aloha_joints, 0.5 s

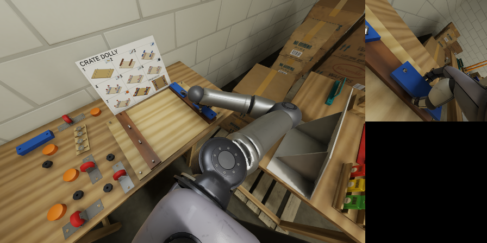R joints 100 118 68 130 -135 -101 117, 242 -477 62, 0 -1 -100, -26 -97 1, 42, tips 13 10 105, 20 65 105, 5 65 105, -9 36 47. Torso joints 734. Base. Head -54 57. Camera 90 -59 593, 32 -44 -84, -81 -58 0
[1.754, 2.053, 1.186, 2.263, -2.355, -1.771, 2.048, 0.53, 0.013, 0.010, 0.105, 0.020, 0.065, 0.105, 0.005, 0.065, 0.105, -0.009, 0.036, 0.047, 0.734, 0.000, 0.000, 0.000, -0.948, 0.999]

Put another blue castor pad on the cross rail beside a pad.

[1.743, 2.044, 1.148, 2.252, -2.374, -1.737, 2.074, 0.34, 0.016, 0.035, 0.100, 0.019, 0.052, 0.103, 0.005, 0.054, 0.102, -0.009, 0.037, 0.047, 0.734, 0.000, 0.000, 0.000, -0.946, 0.999]
